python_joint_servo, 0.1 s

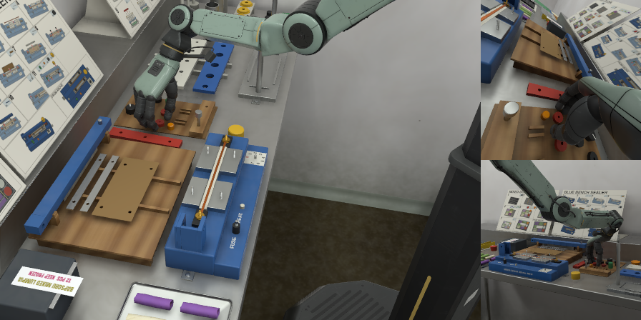R joints -20 37 46 37 -78 -86, 611 330 24, 0 0 -100, -17 99 0, 34, tips 19 29 148, 30 83 150, 8 83 150, -13 48 80. Torso joints 798. Base. Camera -379 912 855, 57 -50 -65, -63 -77 4
arm.servo_j([-0.356, 0.647, 0.805, 0.648, -1.366, -1.495])
arm.gripper.move(0.034)
arm.move_thumb(0.019, 0.029, 0.148)
arm.move_index(0.030, 0.083, 0.150)
arm.move_middle(0.008, 0.083, 0.150)
arm.move_ring(-0.013, 0.048, 0.080)
torso.move(0.798)
base.move(0.000, 0.000, 0.000)

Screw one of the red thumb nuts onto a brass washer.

arm.servo_j([-0.356, 0.649, 0.797, 0.649, -1.360, -1.500])
arm.move_thumb(0.019, 0.029, 0.149)
arm.move_ring(-0.014, 0.048, 0.080)
